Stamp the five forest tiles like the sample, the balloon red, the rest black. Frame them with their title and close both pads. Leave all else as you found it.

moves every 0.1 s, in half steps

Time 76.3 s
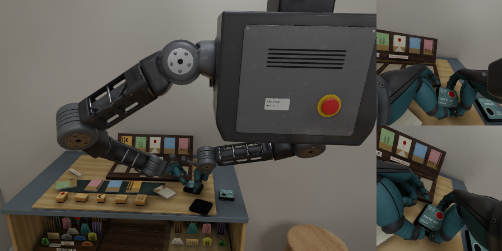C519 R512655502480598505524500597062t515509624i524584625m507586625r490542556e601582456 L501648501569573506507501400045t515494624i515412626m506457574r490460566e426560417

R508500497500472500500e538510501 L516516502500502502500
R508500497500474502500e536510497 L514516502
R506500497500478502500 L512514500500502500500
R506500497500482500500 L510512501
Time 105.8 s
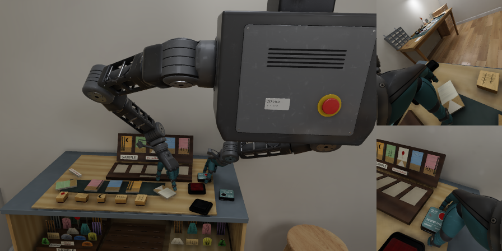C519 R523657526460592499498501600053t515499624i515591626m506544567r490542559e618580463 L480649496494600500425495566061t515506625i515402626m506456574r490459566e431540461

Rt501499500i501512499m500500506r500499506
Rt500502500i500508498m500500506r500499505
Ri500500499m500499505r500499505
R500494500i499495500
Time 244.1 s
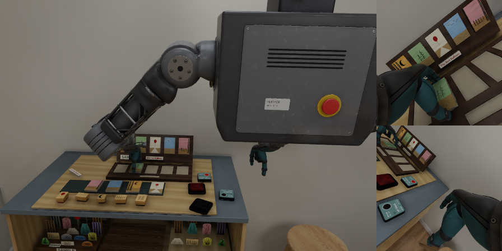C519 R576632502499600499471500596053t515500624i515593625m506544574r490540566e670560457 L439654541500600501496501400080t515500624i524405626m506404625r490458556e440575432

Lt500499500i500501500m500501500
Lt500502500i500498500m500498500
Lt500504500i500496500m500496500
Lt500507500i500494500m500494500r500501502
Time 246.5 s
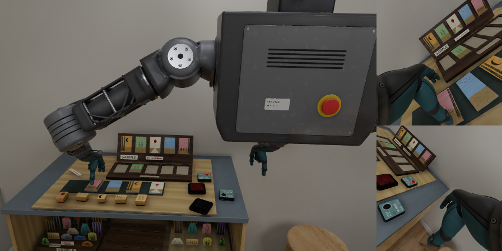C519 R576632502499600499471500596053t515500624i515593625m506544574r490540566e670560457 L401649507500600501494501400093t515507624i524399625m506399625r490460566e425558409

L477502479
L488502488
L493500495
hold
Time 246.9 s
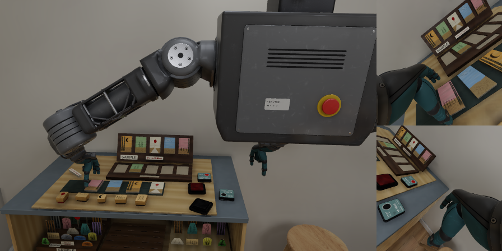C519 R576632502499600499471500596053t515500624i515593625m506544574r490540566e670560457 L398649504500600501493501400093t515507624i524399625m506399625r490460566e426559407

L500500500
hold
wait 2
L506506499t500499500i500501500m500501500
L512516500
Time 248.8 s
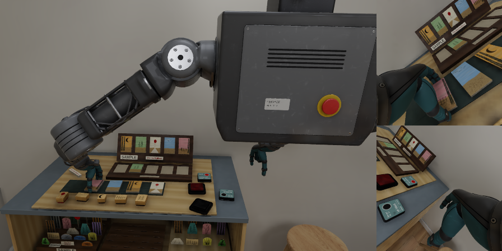C519 R576632502499600499471500596053t515500624i515593625m506544574r490540566e670560457 L400657504500600501493501400082t515501624i524405625m506404625r490460566e429564410

Lt500492501i500502500m500504500r500500499
Lt500488501i500504501m500505500r500500497
hold
Li500506501m500507500r500500497
Lt501491501r500500497
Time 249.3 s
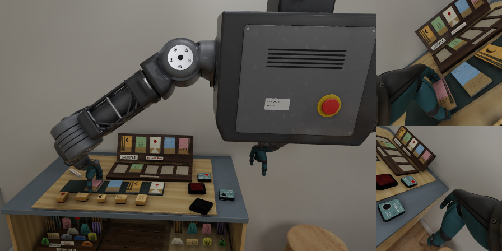C519 R576632502499600499471500596053t515500624i515593625m506544574r490540566e670560457 L400657504500600501493501400080t515499624i524404625m506404625r490460562e429564410

hold
Lr500500497
L500498498
L500488498r500499497
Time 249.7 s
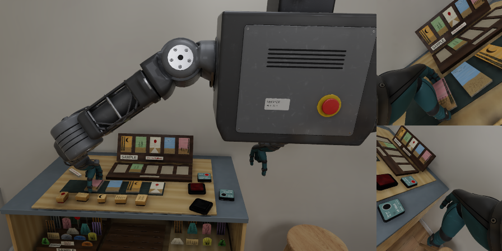C519 R576632502499600499471500596053t515500624i515593625m506544574r490540566e670560457 L400657504500600500493500400080t515499625i524405625m506404625r490460559e429564409

L502472502
L518454510
L541446518t500489500m500505500r500499499
L573460528
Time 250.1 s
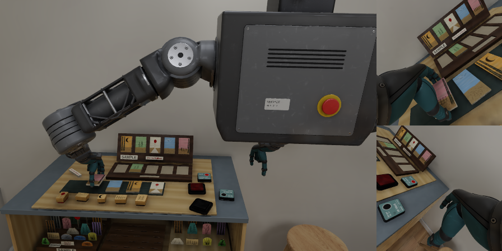C519 R576632502499600499471500596053t515500624i515593625m506544574r490540566e670560457 L404649505500600500493500400080t515500624i524405625m506405625r490459557e425557407

L596480535500498500500
L609494539r499499499
L609498541
L609500541
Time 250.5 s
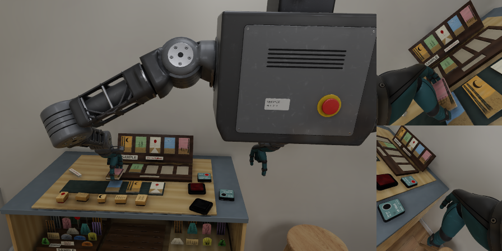C519 R576632502499600499471500596053t515500624i515593625m506544574r490540566e670560457 L425646513500600500494500400080t515500624i524405625m506405625r490458556e424557408

L609500541502498500500
L609500541
L609500541
L607500541
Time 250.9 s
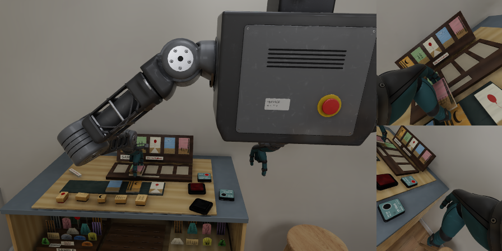C519 R576632502499600499471500596053t515500624i515593625m506544574r490540566e670560457 L448646521500600501495501400080t515500624i524405625m506405625r489457556e433570411

L607500539
L609500539500498500500
L609500539
L609500541
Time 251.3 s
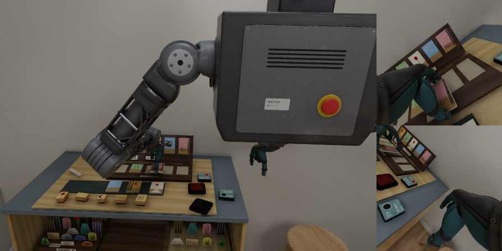C519 R576632502499600499471500596053t515500624i515593625m506544574r490540566e670560457 L470646529500600501496501400080t515500624i524405625m506405625r489457556e445582418

L607500539
L600502538
L592504535
L575508528502498502500
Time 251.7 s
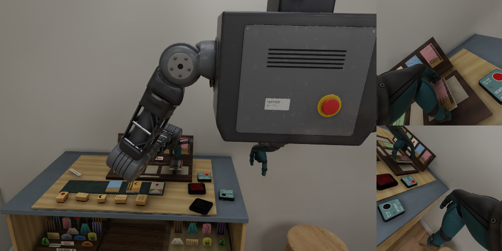C519 R576632502499600499471500596053t515500624i515593625m506544574r490540566e670560457 L491646537500600501496501400080t515500624i524405625m506405625r489457556e459589427

L553514519
L527518508500500500500
L507518503
L500512500
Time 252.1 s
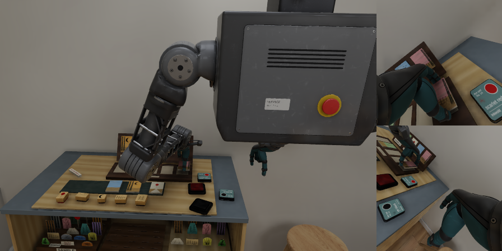C519 R576632502499600499471500596053t515500624i515593625m506544574r490540566e670560457 L499649539499600501497501400080t515500624i524405625m506405625r489457556e465592430

L500508498
hold
hold
hold
hold
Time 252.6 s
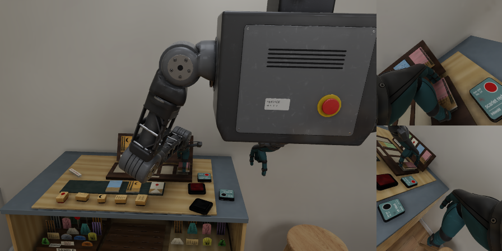C519 R576632502499600499471500596053t515500624i515593625m506544574r490540566e670560457 L499650539500600501497501400080t515500624i524405625m506405625r489457556e465592429

L492504501500498500500
L486510502
L488514500t501490501i499505501r500499500
L494512501
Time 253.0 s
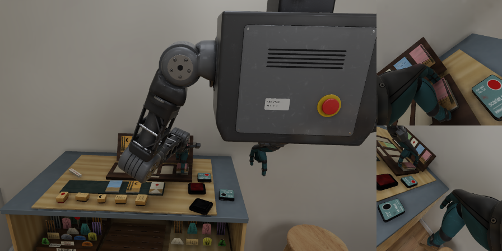C519 R576632502499600499471500596053t515500624i515593625m506544574r490540566e670560457 L497652539499600501497501400080t515500624i524405626m506405625r489457556e464592429

L498508500
L500504500
L500502500
hold
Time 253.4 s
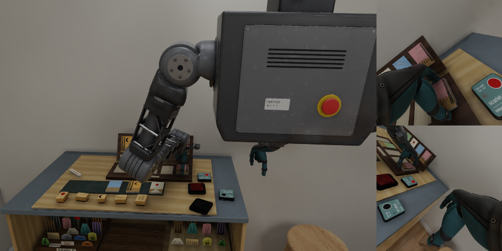C519 R576632502499600499471500596053t515500624i515593625m506544574r490540566e670560457 L496653539500600501497501400080t516500624i523405626m506405625r489457556e465592429

hold
hold
L502500498
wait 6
L498500500
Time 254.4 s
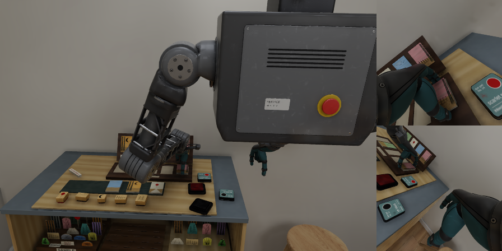C519 R576632502499600499471500596053t515500624i515593625m506544574r490540566e670560457 L497653539500600501497501400080t516500624i523405626m506405625r489457556e465592429

hold
hold
Lt499490500
hold
hold
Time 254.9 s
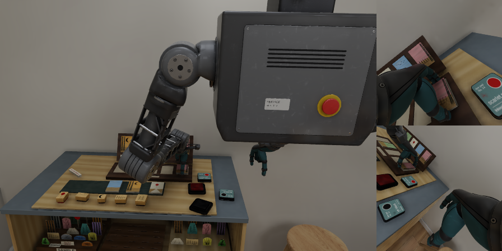C519 R576632502499600499471500596053t515500624i515593625m506544574r490540566e670560457 L496653539500600501497501400080t515500624i523405626m506405625r489457556e465592429

Lt500495501i500503500m500503500
Lt501500500i500499500m500501500
Lt501502500i500497500m500498500
Lt501504500i500495500m500495500
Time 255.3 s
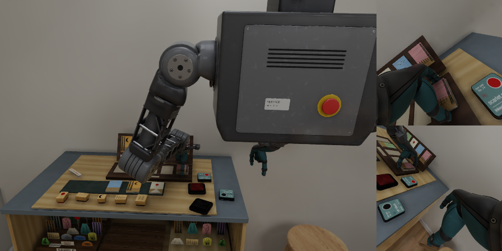C519 R576632502499600499471500596053t515500624i515593625m506544574r490540566e670560457 L496653539500600501497501400084t516502624i524403626m506403625r489457556e465592429

Lt500507500i500495500m500494500r500501502
Lt500505500i500499500m500496500r500501505
Lm500499500
Li500501500r500501505
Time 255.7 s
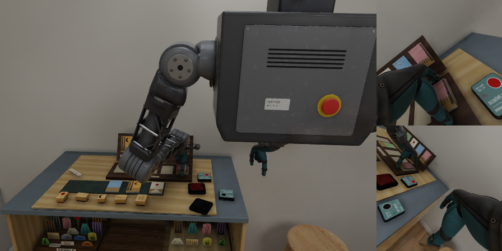C519 R576632502499600499471500596053t515500624i515593625m506544574r490540566e670560457 L496653539500600501497501400093t516507624i524401626m506399625r489458560e465592429

Lt499499500r501501505
L500498500r501501504
L500492500r500501503
L498482498r500501502
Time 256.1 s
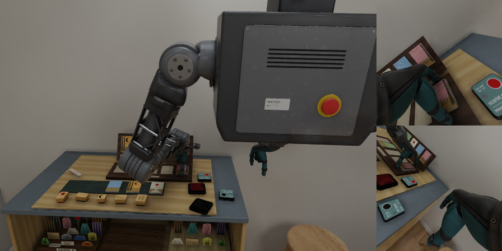C519 R576632502499600499471500596053t515500624i515593625m506544574r490540566e670560457 L497652539500600501497501400092t515507624i524400626m506399625r490459565e464592429

L490472487
L475466469
L458472447
L441488428500502500500
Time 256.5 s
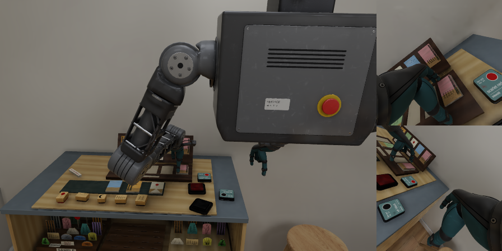C519 R576632502499600499471500596053t515500624i515593625m506544574r490540566e670560457 L490646531499600502497502400092t515507624i524400626m506399625r490460566e459590423

L433500417
L433506413
L435508416
L436510418
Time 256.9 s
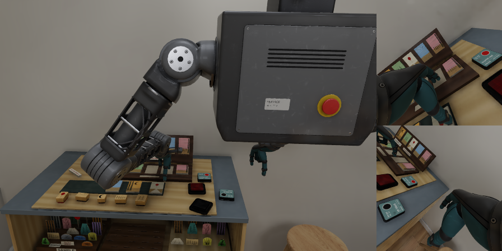C519 R576632502499600499471500596053t515500624i515593625m506544574r490540566e670560457 L476647514500600502497502400092t515507624i524400626m506399625r490460566e447582406

L441508426
L451506438
L465504456
L478504473498500500500
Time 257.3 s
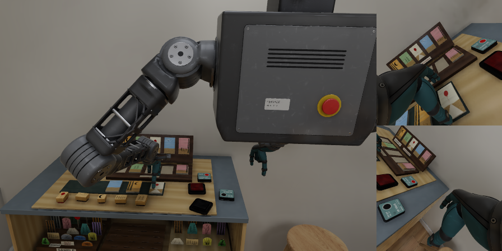C519 R576632502499600499471500596053t515500624i515593625m506544574r490540566e670560457 L467649502500600502497502400092t515507624i524400626m506399625r490460566e440574395

L488502486
L495500495
L497500496
hold
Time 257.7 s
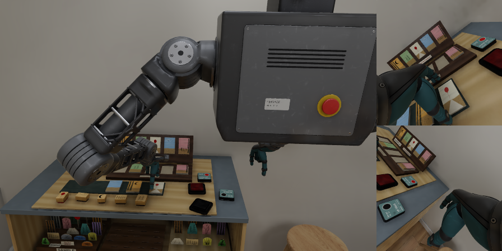C519 R576632502499600499471500596053t515500624i515593625m506544574r490540566e670560457 L466649501500600501497501400092t515507624i524400626m506399625r490460566e439572394

hold
hold
L508506501t500499501i500501500m500501501
L516514502
L518526501t500499500m500501500
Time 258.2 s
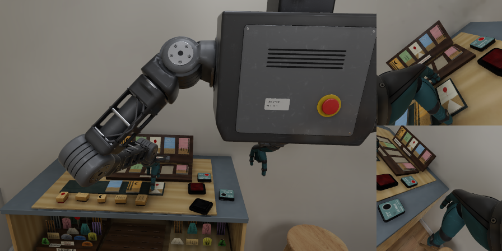C519 R576632502499600499471500596053t515500624i515593625m506544574r490540566e670560457 L467650501500600501497501400091t515506625i524401626m506400626r490460566e440573394

L512534500
L506532499
L502522500
L500512500
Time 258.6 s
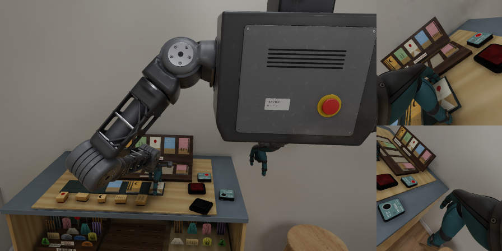C519 R576632502499600499471500596053t515500624i515593625m506544574r490540566e670560457 L469656501500600501497501400090t515505624i524401626m506400625r490460566e443576394

hold
hold
Lt500494500i500504500m500505500
hold
Lt500494500i500504500m500501500
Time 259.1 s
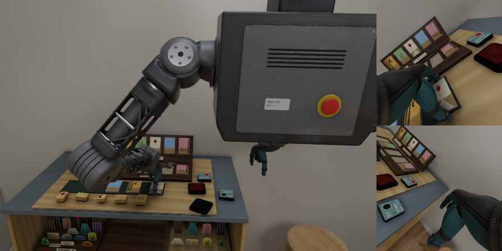C519 R576632502499600499471500596053t515500624i515593625m506544574r490540566e670560457 L469657501500600501496501400085t515502624i524403626m507401625r490460566e444577394

Li500501500
Lt500495501i500502501m500503501
Lt501491501i500504501m500506501r500500497
Li500505501
Lr500500497
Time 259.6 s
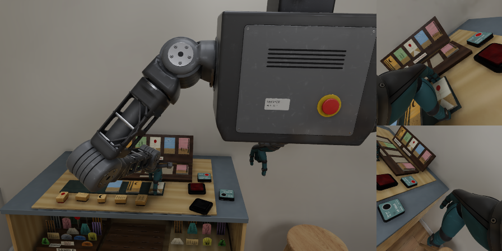C519 R576632502499600500471500596053t515500624i515593625m506544574r490540566e670560457 L469656501500600501496501400081t515499625i524404626m507402626r490460564e444576394

Li499505501r500500497
hold
Lr500500497
hold
L500500498r500499497
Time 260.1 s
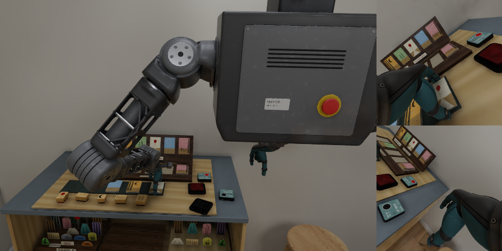C519 R576632502499600500471500596053t515500624i515593625m506544574r490540566e670560457 L469656501500600501496501400081t515499625i523403626m507402626r490460560e444576394

L500490498
L498476502
L497456519t500493501r500499498
L494446539
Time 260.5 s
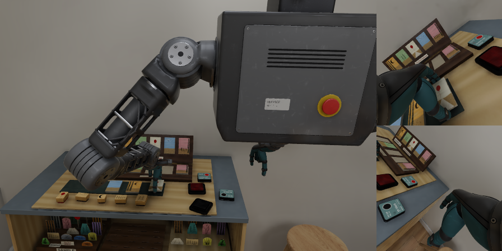C519 R576632502499600499471500596053t515500624i515593625m506544574r490540566e670560457 L468652502500600501497501400080t515499625i523404626m507403626r490458557e442575395

L486456569
L479474592
L477490604
L479496606
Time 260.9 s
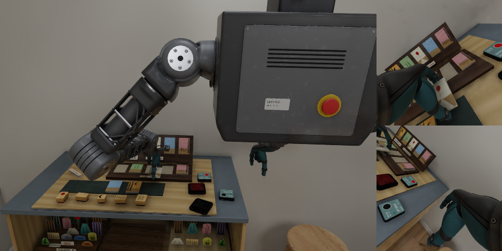C519 R576632502499600500471500596053t515500624i515593625m506544574r490540566e670560457 L465646519500600501497501400080t515499625i523404626m507404626r490458556e440577409

L480502598
L482504587
L485510567
L488514546
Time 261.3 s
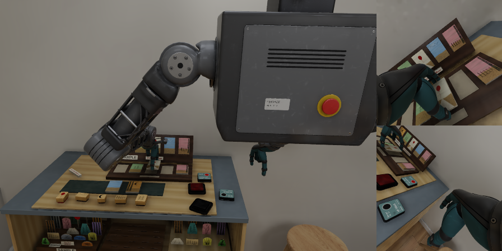C519 R576632502499600500471500596053t515500624i515593625m506544574r490540566e670560457 L461647537500600501496501400080t515499625i523404626m507404626r490458556e443579426

L495518523
L499516508
L500512500
L500506498
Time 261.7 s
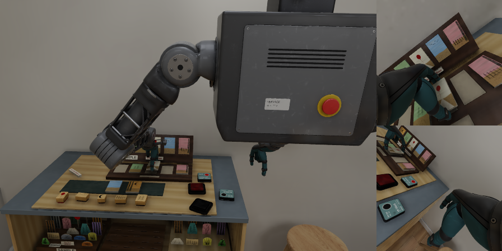C519 R576632502499600499471500596053t515500624i515593625m506544574r490540566e670560457 L461650540500600501496501400080t515499625i523404626m507404626r490458556e445580429

L500502500
hold
hold
hold
L492506499
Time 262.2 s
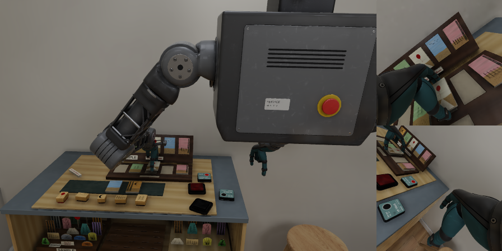C519 R576632502499600499471500596053t515500624i515593625m506544574r490540566e670560457 L461650540500600501496501400080t515499625i523404626m507404626r490458556e445580429

L486512500502500498500
L488514500
L494512499
L498508500
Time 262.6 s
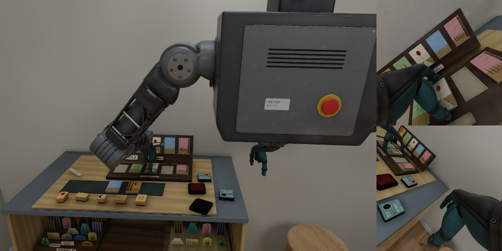C519 R576632502499600499471500596053t515500624i515593625m506544574r490540566e670560457 L459653540501600502496502400080t515499625i523404626m507404626r490458556e445580429

L498506500t499492500i501505500m499503499r500499500
hold
hold
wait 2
Lt500496500i500502500m500502500
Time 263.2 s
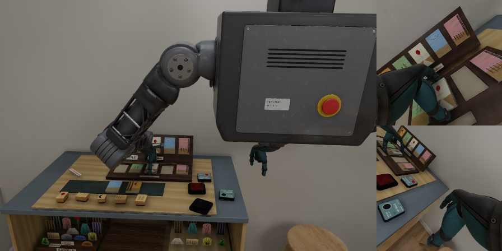C519 R576632502499600499471500596053t515500624i515593625m506544574r490540566e670560457 L459653540501600502496502400080t514499624i524405625m506404625r490457556e445580429

Lt501500500i499500500m500501500
Lt500502500i500498500m500498500
Lt500504500i500496500m500495500
Lt500504500i501495500m500495500
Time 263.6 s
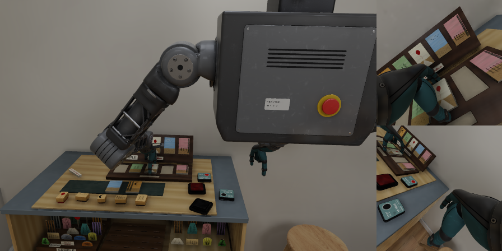C519 R576632502499600499471500596053t515500624i515593625m506544574r490540566e670560457 L459653540501600502496502400085t514502624i524402625m506402625r490457556e445580429

Lt500505500i500498500m500498500r500501502
Lr500501505
Lt501502500r500501505
Lt501500500r500501506
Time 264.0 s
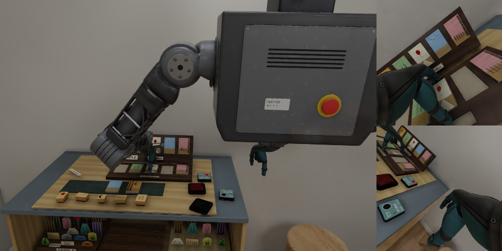C519 R576632502499600499471500596053t515500624i515593625m506544574r490540566e670560457 L459653540501600502496502400092t514507624i524400625m506399625r490458560e445580429

L500498500r500501505
L502492500r500501504
L502484500r500501502
L514474500
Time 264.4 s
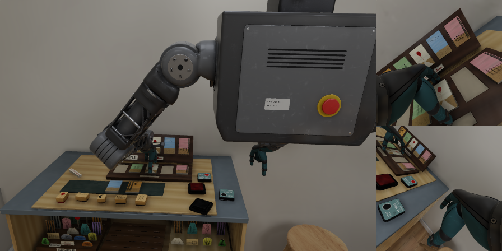C519 R576632502499600499471500596053t515500624i515593625m506544574r490540566e670560457 L459652540501600502497502400092t515507624i524400625m506399625r490459566e445580429

L534466499
L561470499
L585486498
L601498498
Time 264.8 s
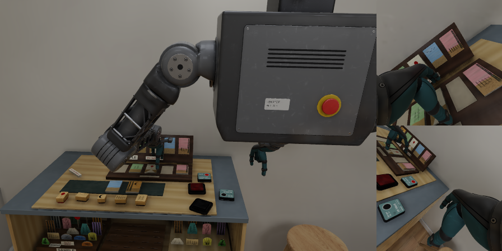C519 R576632502499600499471500596053t515500624i515593625m506544574r490540566e670560457 L470646540501600502497502400092t515507624i524400625m506399625r490460566e447582428

L603504499
L589506499498500502500
L573506500
L555502500
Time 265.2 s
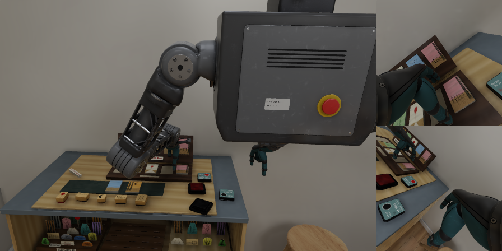C519 R576632502499600499471500596053t515500624i515593625m506544574r490540566e670560457 L487647539500600501497501400092t515507624i524400625m506399625r490460566e457588429

L536502501
L518502499
L506502499
hold
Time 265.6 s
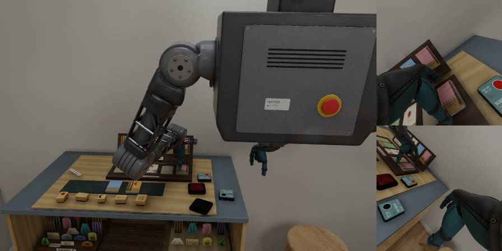C519 R576632502499600499471500596053t515500624i515593625m506544574r490540566e670560457 L494647539500600501497501400092t515507624i524400625m506399625r490460566e460590430

hold
L504506499
L508512497500498500500
L514522496500496498500
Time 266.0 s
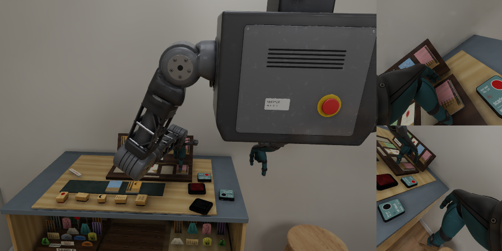C519 R576632502499600499471500596053t515500624i515593625m506544574r490540566e670560457 L495649539500600501497501400092t515507624i524400625m506399625r490460566e461590430

L514528496500496498500
L510524499
L502514500
L498506500
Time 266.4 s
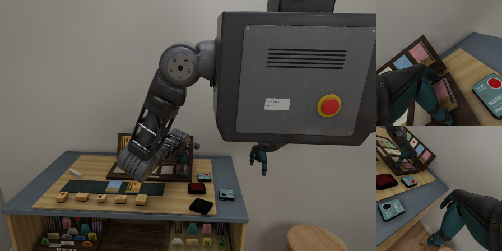C519 R576632502499600499471500596053t515500624i515593625m506544574r490540566e670560457 L496653539500600501499501400092t515507624i524400625m506399625r490460566e463591429

L500502500
L502502500500498500500
hold
L500500500
